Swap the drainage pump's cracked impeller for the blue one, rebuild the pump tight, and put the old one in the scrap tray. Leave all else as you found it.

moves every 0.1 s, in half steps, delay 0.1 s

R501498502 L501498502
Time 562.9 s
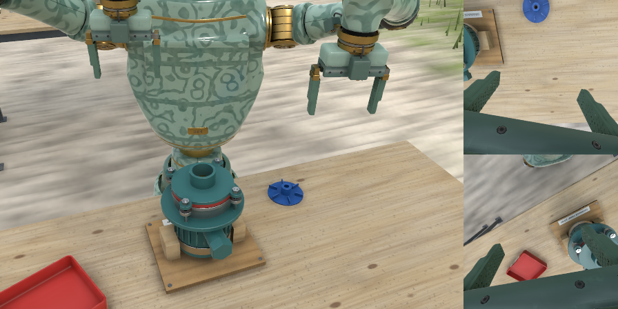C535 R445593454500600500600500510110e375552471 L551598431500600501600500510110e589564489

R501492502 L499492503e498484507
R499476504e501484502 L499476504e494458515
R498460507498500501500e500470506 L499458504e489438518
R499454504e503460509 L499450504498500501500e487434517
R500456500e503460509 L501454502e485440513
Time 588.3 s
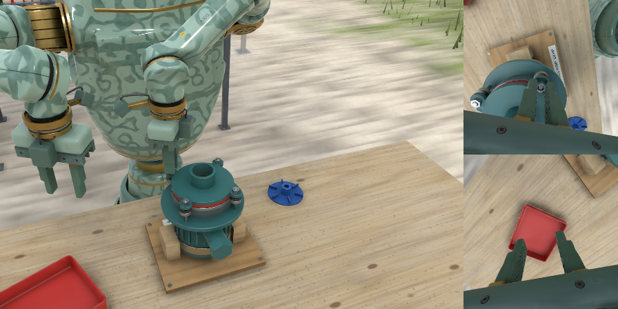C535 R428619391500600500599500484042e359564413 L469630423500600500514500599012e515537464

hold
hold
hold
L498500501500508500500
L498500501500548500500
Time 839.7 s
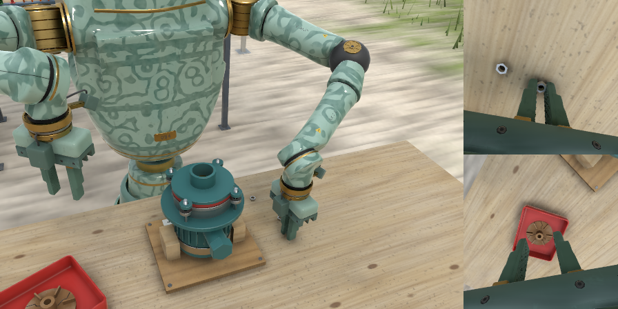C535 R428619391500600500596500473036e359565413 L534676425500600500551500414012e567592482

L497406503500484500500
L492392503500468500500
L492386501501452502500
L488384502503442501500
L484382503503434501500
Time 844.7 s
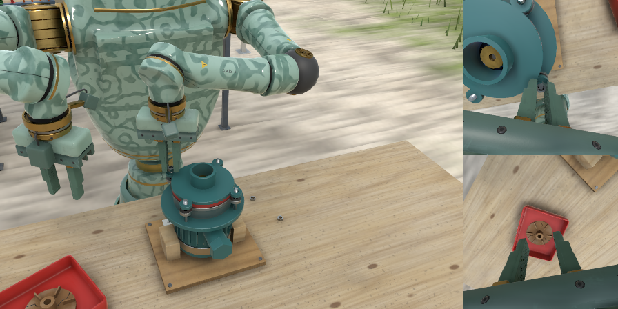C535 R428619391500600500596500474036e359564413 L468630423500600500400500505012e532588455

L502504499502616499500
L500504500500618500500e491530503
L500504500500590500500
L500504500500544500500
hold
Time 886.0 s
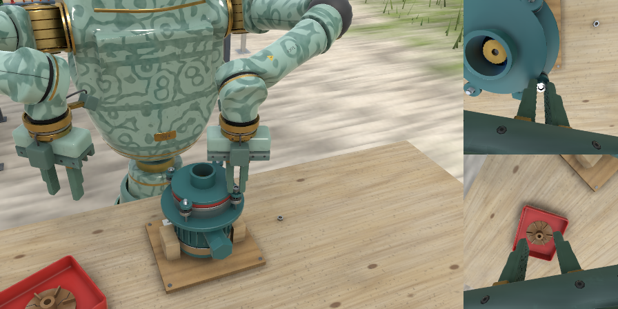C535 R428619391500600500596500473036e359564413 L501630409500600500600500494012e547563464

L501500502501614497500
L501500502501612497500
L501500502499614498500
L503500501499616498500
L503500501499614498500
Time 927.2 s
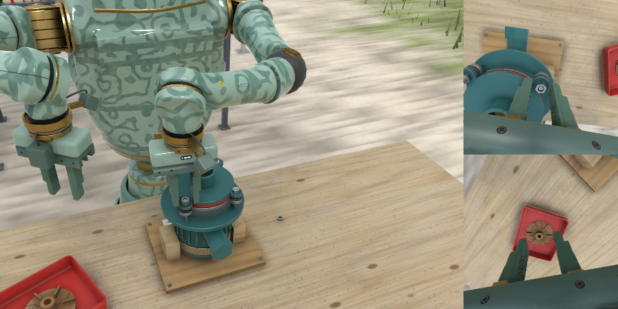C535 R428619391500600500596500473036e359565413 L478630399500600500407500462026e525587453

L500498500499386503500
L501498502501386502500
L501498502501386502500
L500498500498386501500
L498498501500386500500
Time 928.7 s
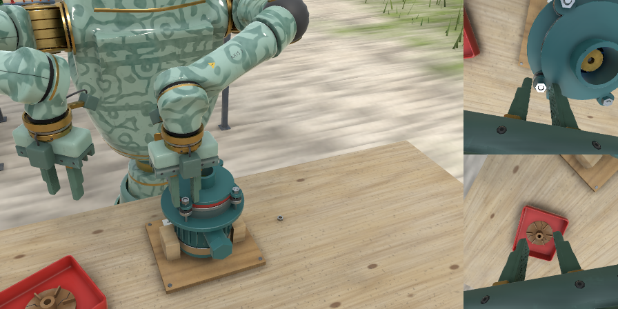C535 R428619391500600500596500473036e359564413 L478630399500600500587500550026e523561454

L500500500500394500500e491484505
L500498500501434502500
hold
hold
L499498503
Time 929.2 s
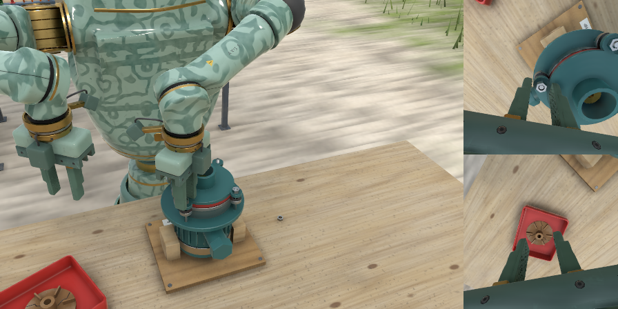C535 R428619391500600500596500474036e359564413 L478630399500600500541500591026e520557455

L499498503500500500474
hold
L500498500500508500500
L500498500499548498500
L500498500499592498500
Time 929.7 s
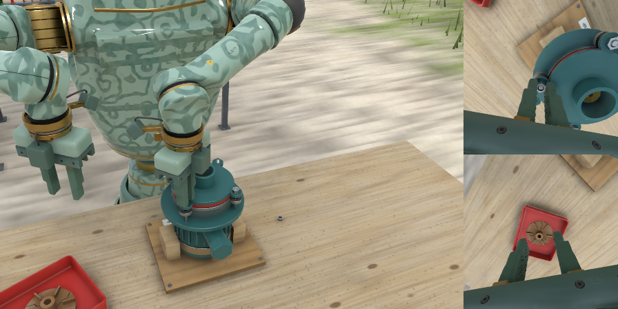C535 R428619391500600500596500473036e359564413 L478630399500600500548500588012e520557455

L500498500500610500500
L500498500500614500500
L500498500499614498500
L500500500499614498500
L500500500501614497500
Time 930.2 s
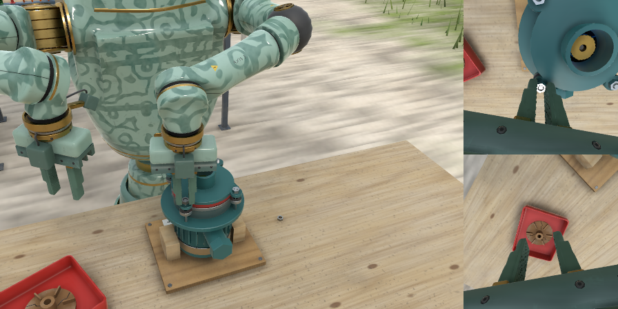C535 R428619391500600500596500473036e359564413 L478630399500600500600500502012e525566454

L500500500501614497500
L500500500499614498500
L500500500499614498500
L500500500499616498500
L500500500499614498500
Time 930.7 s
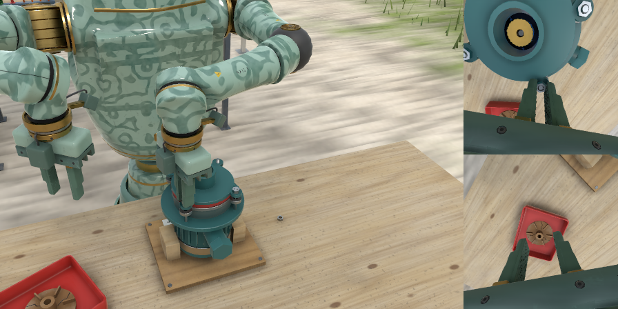C535 R428619391500600500596500473036e359564413 L478630399500600500548500412012e526575453

L501500502499614498500
L501500502501614497500
L501500502501614497500
L501500502500614500500
L501500502500614500500
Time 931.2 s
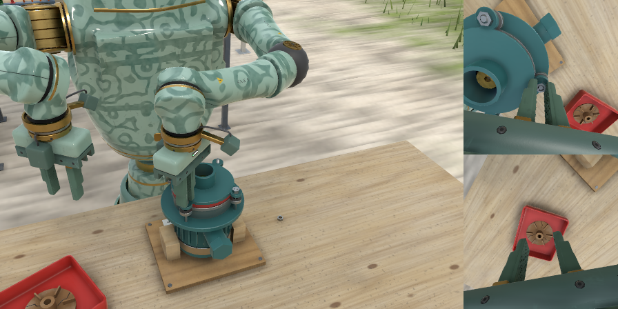C535 R428619391500600500596500473036e359564413 L478630399500600500444500417012e526584453

L501500502499614498500
L501500502499614498500
L501500502501614497500
L501500502501616497500
L501500502499616498500
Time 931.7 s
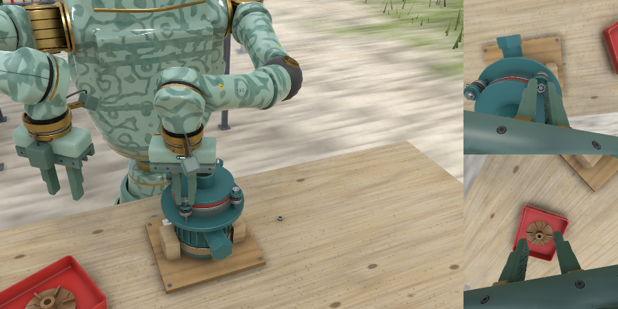C535 R428619391500600500596500473036e359564413 L478630399500600500401500511012e524591453

L501500502500614500500
L501500502502606499500e492514501
L501500502499564498500
L501500502500522500500
hold
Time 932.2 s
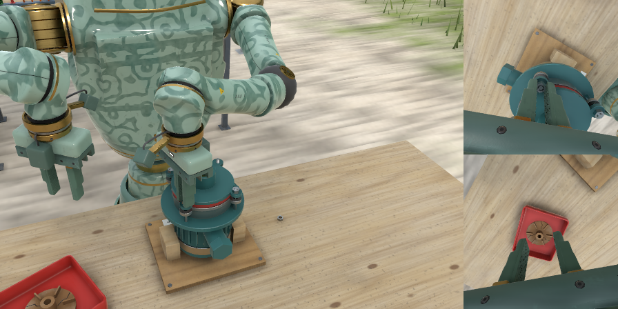C535 R428619391500600500596500474036e359565413 L478630399500600500441500581012e521597453

hold
L501500502500500500514
hold
hold
hold
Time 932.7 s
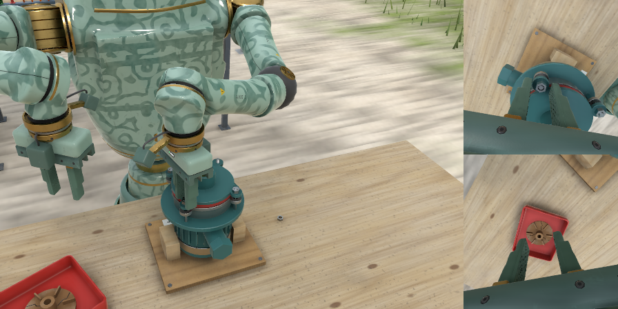C535 R428619391500600500596500474036e359565413 L478631399500600500442500582026e521597453

L498498501500490500500
L498498501500450500500
L498498501500408500500
L500498500500390500500
L500498500498388501500
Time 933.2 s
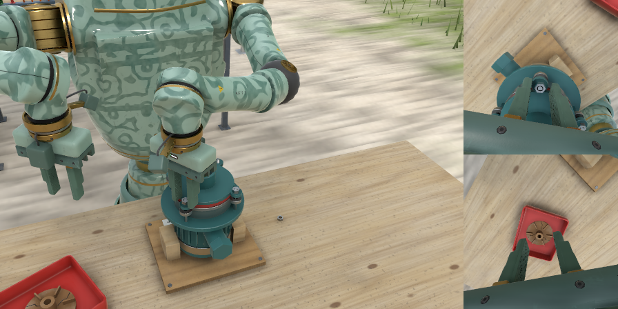C535 R428619391500600500596500473036e359565413 L477631399500600500411500546026e522594453

L501498502499386503500
L501498502499386503500
L500498500501386502500
L500498500501386502500
L500498500498386501500
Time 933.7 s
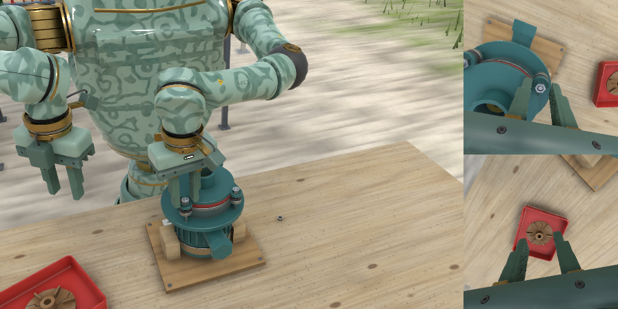C535 R428619391500600500596500473036e359565413 L477631399500600500418500443026e525585453

L501498502498386501500
L501498502501384502500
L501500502501384502500
L499500503499386503500
L499498503498386501500
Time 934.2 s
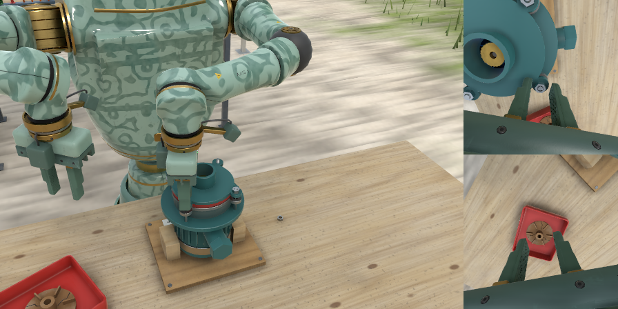C535 R428619391500600500596500473036e359565413 L478631399500600500502500400026e526576453

L500496500501386502500
L500498500501386502500
L500500500501386502500
L499498503499386503500
L499498503498386501500
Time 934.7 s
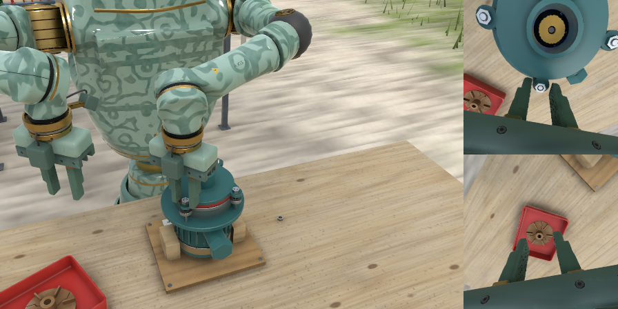C535 R428619391500600500596500473036e359565413 L478631399500600500594500465026e525568454

L501498502500384500500
L500498500501386502500
L500498500499386503500
L501498502499386503500
L501498502499394503500e491480503
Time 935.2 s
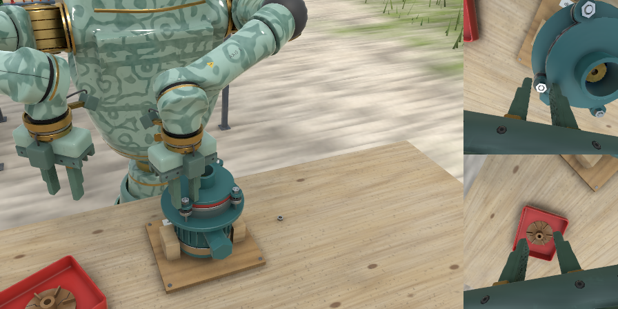C535 R428619391500600500596500473036e359565413 L478631399500600500574500568026e522559455

L501498502500436500500
L500500500500478500500
hold
L499498503500500500500
hold
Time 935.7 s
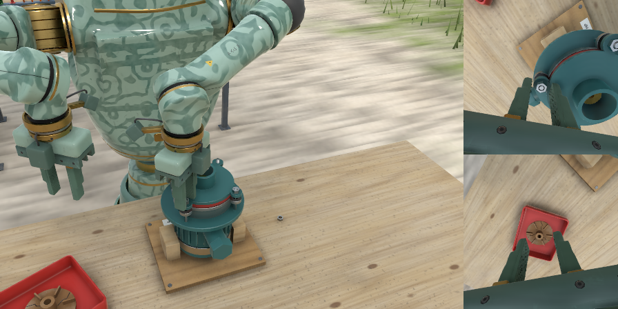C535 R428619391500600500596500474036e359565413 L478631399500600500541500591026e520557455

hold
L500500500500500500474
hold
hold
hold
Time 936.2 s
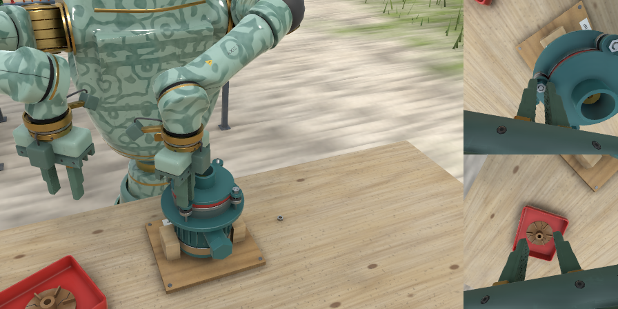C535 R428619391500600500596500473036e359565413 L478631399500600500541500591012e520557455

L500500500500508500500
L500500500500550500500
L500500500500592500500
L500500500499610498500
L500500500499614498500
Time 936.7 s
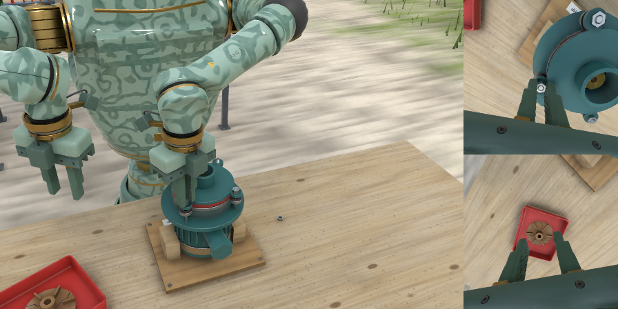C535 R428619391500600500596500473036e359565413 L478631399500600500578500563012e522560455

L500500500500616500500
L500500500502614499500
L500500500501614497500
L500500500499614498500
L500500500499614498500
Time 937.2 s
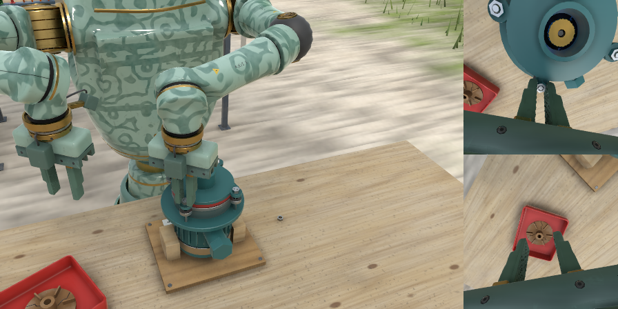C535 R428619391500600500596500473036e359565413 L478631399500600500591500459012e526570453

L500500500499614498500
L500500500499614498500
L500500500499614498500
L500500500499614498500
L500500500499612498500
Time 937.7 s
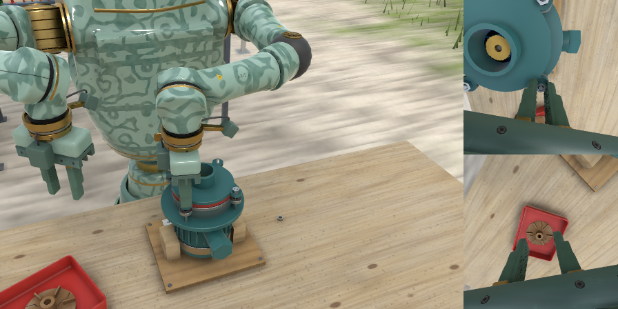C535 R428619391500600500596500473036e359565413 L478631399500600500517500401012e526579453

L500500500499614498500
L500500500499614498500
L500500500499614498500
L500500500499616498500
L500500500501616497500
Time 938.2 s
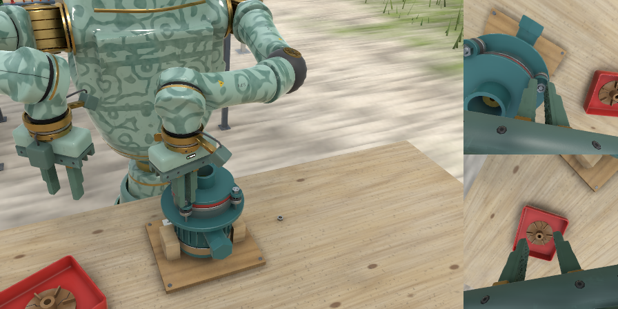C535 R428619391500600500596500473036e359565413 L478631399500600500415500448012e525587453

L500500500501616497500
L500500500500614500500
L500500500500614500500
L500500500499616498500
L500500500499606498500e492514503
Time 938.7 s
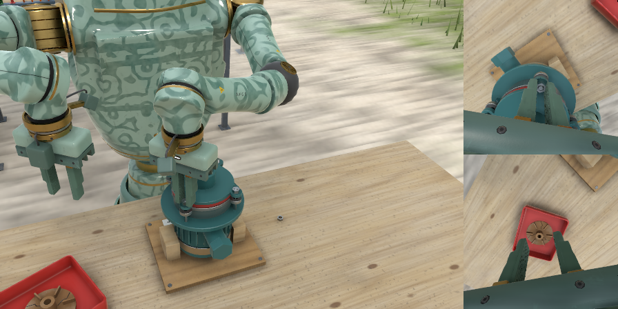C535 R428619391500600500596500473036e359565413 L478631399500600500415500552012e522595453

L500500500500566500500
hold
L500500500500504500500
hold
hold
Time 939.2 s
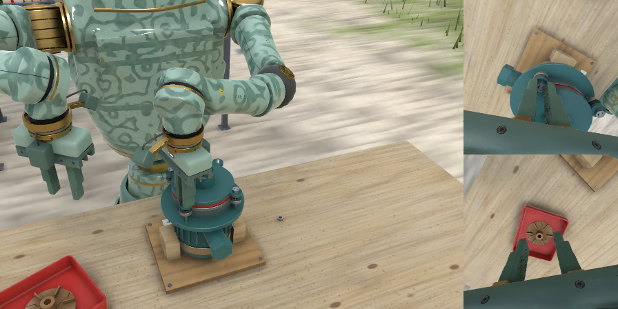C535 R428619391500600500596500473036e359564413 L478631399500600500442500582012e521597453

L500500500499498498514
hold
hold
hold
L499498503500492500500
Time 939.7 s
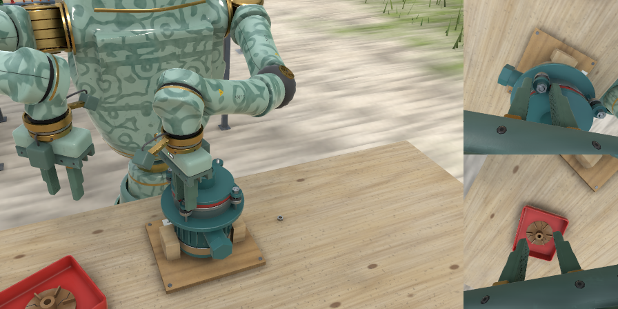C535 R428619391500600500596500473036e359564413 L478631399501600500442500581026e521596453

L499500503499454503500
L501500502499412503500
L501498502500394500500
L500498500500392500500
L500498500499390503500
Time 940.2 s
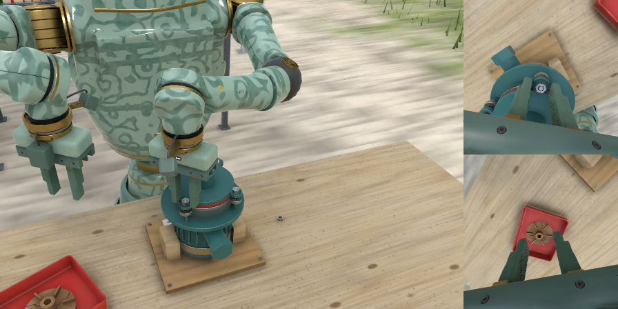C535 R428619391500600500596500473036e359564413 L478631399500600500404500529026e523592453

L501498502499390503500
L501498502500390500500
L500498500500390500500
L498498501499390503500
L501498502499390503500
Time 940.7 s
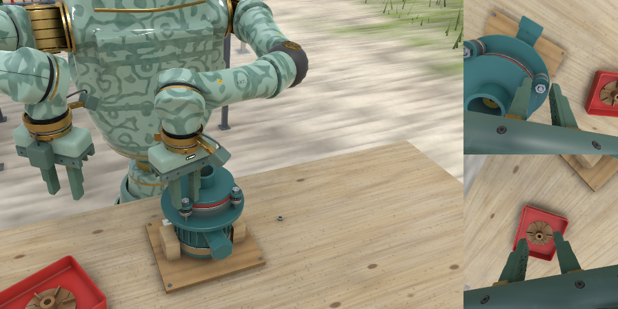C535 R428619391500600500596500473036e359564413 L478631399500600500427500431026e525584453

L501498502501390502500
L501498502500390500500
L498498501498392501500
L500498500499392503500
L501500502501390502500
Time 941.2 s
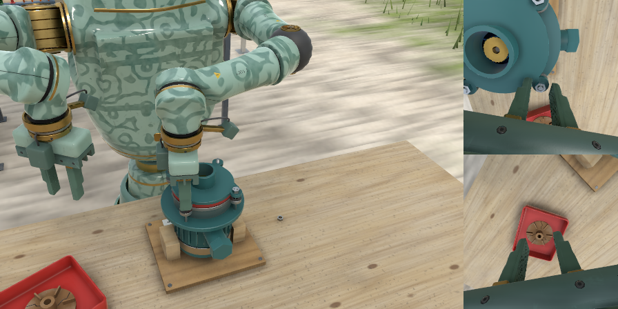C535 R428619391500600500596500473036e359564413 L478631399500600499523499403026e526576453

L501498502501390502500
L498498501499390503500
L501498502498390501500
L501498502500390500500
L498498501501400502500
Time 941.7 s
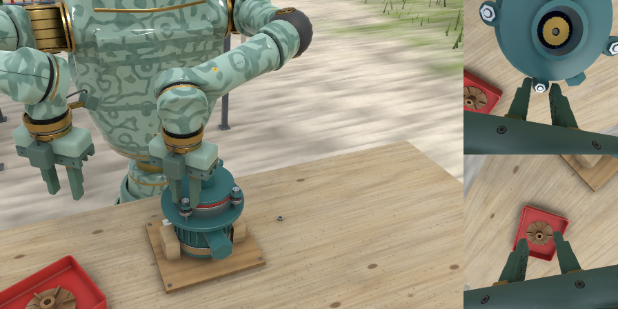C535 R428619391500600500596500473036e359564413 L478631399500600499592499462026e525567454

L498498501501438502500
L501498502500478500500
hold
hold
L500500500500502500474
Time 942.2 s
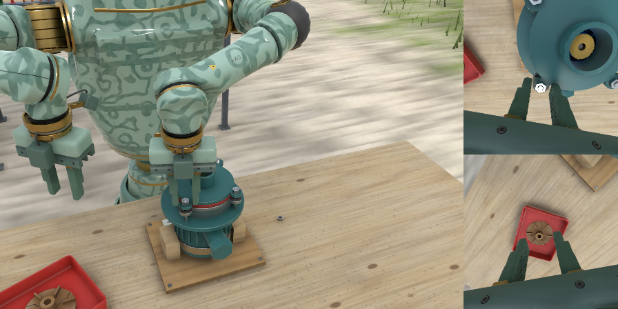C535 R428619391500600500596500474036e359564413 L478631399501600500599499510026e524564454

L500500500500508500500
L501500502500546500500
L501500502500586500500
L501500502500604500500
L501500502500608500500e508526497
